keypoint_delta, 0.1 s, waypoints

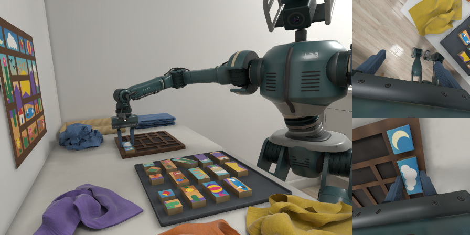R -236 305 1098, -1 100 -1, -95 -1 -32, 39. L 413 42 501, 0 100 0, -74 0 67, 110. Base. Camera 338, -1 18 98, 100 6 0

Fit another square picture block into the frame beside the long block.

R500484498496500500505501502 L500500499 B500500500
